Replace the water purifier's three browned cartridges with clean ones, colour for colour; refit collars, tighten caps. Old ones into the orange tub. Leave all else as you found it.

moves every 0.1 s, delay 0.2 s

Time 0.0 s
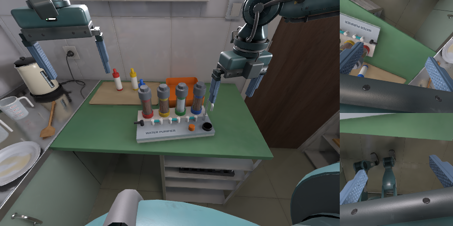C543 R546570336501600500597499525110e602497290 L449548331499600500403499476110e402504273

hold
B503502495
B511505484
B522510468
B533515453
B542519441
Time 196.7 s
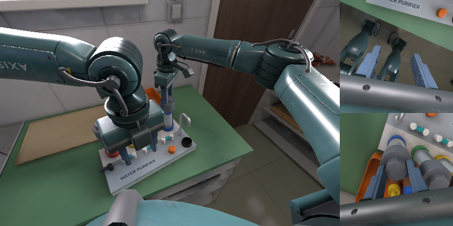C543 R499595367501600500452500412036e562541328 L485582296500600500585500553054e411515286

R499502502500557501500
R499502502500556500500
R499502502500556500500
R499502502500556500500
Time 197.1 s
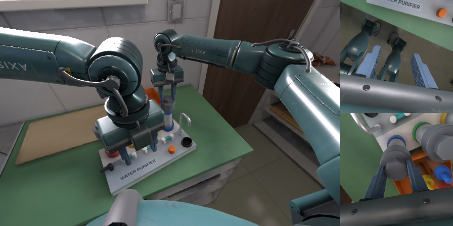C543 R499595367501600500403500476036e563541328 L485582296500600500585500553054e411515286

R500502502500556500500
R500502502500557500500
R500502502500557500500
R500502502500556500500e500497500
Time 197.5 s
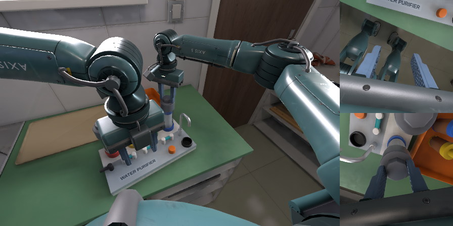C543 R499595367500600500416500555036e562541328 L485582296500600500585500553054e411515286

R500501502500556500500
R500501502500557500500
R501502502500553500510
R501501501500533500509
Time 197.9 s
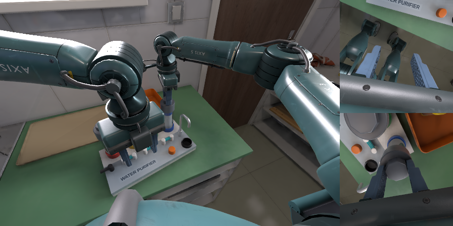C543 R499596367500600500484500599036e562541327 L485583296500600500585500553054e411515286

R500501501500513500500
hold
R500500500500496500500
R500500500500477500500
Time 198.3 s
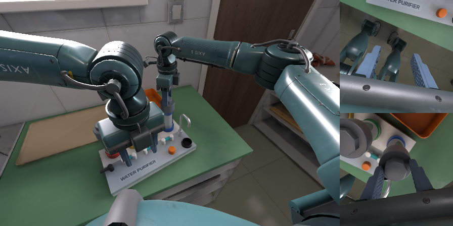C543 R499597367500600500525500597045e563541327 L485583296500600500585500553054e411515286

R500500500500458500500
R500500500500449500500
R500500500500447500500
R500500500500447500500
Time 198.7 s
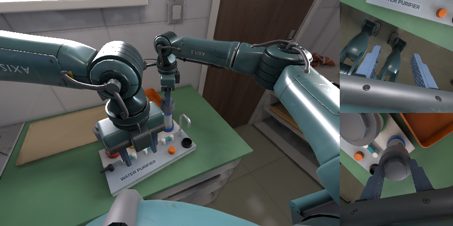C543 R499597367500600500483500599045e562541327 L485583296500600500585500553054e411515286

R500500500501447500500
R500500500501447500500
R500500500500447500500
R500500500500447500500
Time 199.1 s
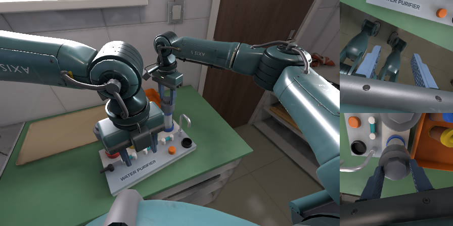C543 R499597367500600501418500557045e562542327 L485583296500600500585500553054e411515286

R500500500500447500500
R500500500500447500500
R500500500500447500500
R500500500500447500500
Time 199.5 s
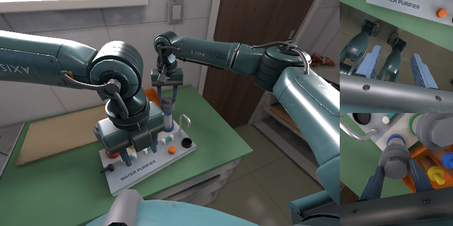C543 R499597367500600500402500482045e563542327 L485583296500600500585500553054e411515286

R500500500500447500500
R500500500500447500500
R500500500500447500500
R500500500500447500500
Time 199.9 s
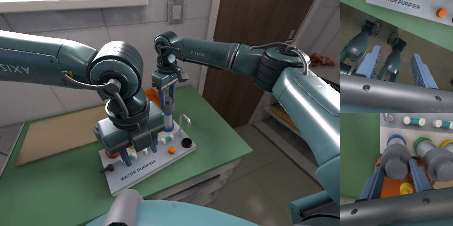C543 R499597367500600500444500417045e562543327 L485583296500600500585500553054e411515286

R500500500500447500500
R500500500500447500500
R500500500500451501500
R500500500500469501500
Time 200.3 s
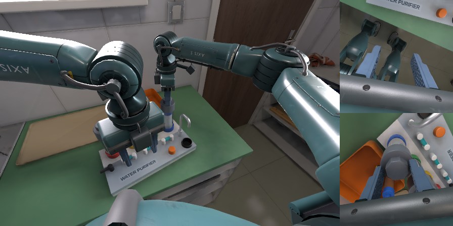C543 R499597367501600500519500402045e562543327 L485583296500600500585500553054e411515286

R500500500500488500500
hold
hold
R500500500500501500460
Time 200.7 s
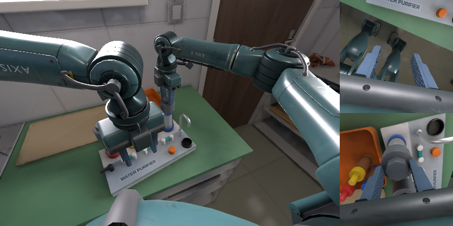C543 R499597367500600500554500416045e562543327 L485583296500600500585500553054e411515286

R500500500500501500460
R500500500500500500460
R500500501501500500462
R500500501501504500500
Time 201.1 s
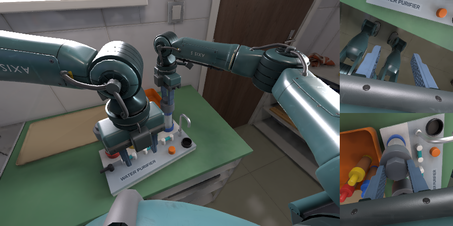C543 R499597367500600500554500416037e562543327 L485583296500600500585500553054e411515286

R500500501500522500500e499495500
R500500501500542500500
R500500501500551500500
R500500501500553500500
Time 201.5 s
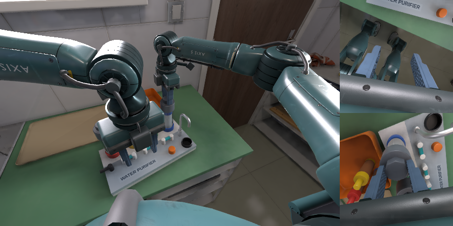C543 R499596367500600500534500406037e562542327 L485583296500600500585500553054e411515286

R500500501500553500500
R500500501500554500500
R500500501500554500500
R500500501500553500500
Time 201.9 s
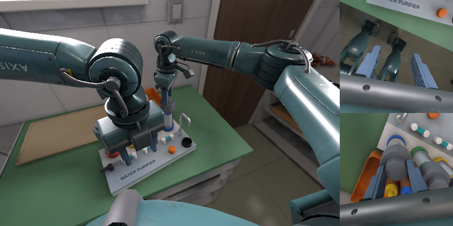C543 R499596367500600500458500409037e563541327 L485582296500600500585500553054e411515286

R500500501500553500500
R500500501500554500500
R500500501500554500500
R500500501500553500500
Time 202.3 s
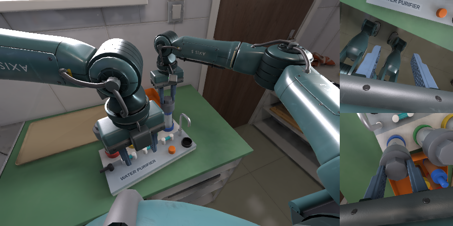C543 R499596367500600500406500466037e563541327 L485582296500600500585500553054e411515286

R500500501500553500500
R500500501500554500500
R500500501500554500500
R500500501500553500500
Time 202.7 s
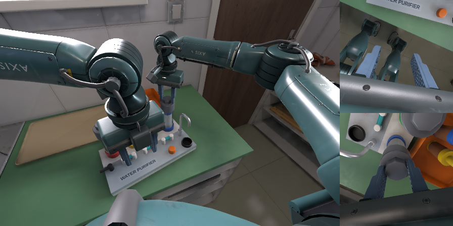C543 R499596367500600500410500543037e563541327 L485583296500600500585500553054e411515286

R500500501500553500500
R500500501500554500500
R501500501500554500500
R501500500500550500510
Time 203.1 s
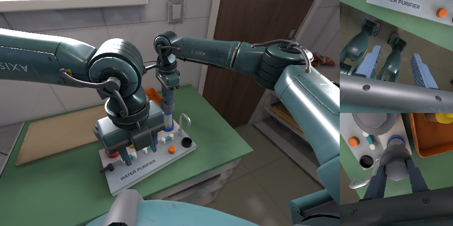C543 R499596367500600501467500594037e563541327 L485583296500600500585500553054e411515286

R501500500500532500509
hold
R500500500
R499500500500496500500
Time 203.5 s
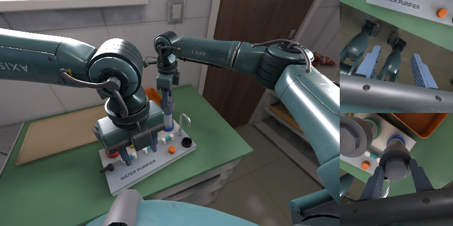C543 R499596367501600501524499597046e563541327 L485583296500600500585500553054e411515285

R499500500500478500500
R500500500500458500500
R501500500500449500500
R500501500500447500500
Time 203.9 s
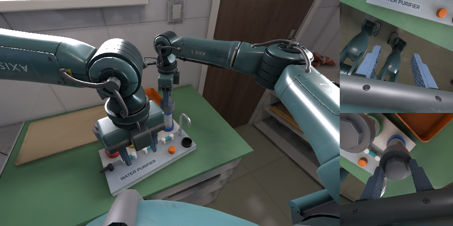C543 R499596367500600501502499600046e563541327 L485583296500600500585500553054e411515285

R500501500500447500500e500498500
R500500500500447500500
R500499500500447500500
R500500500500447500500
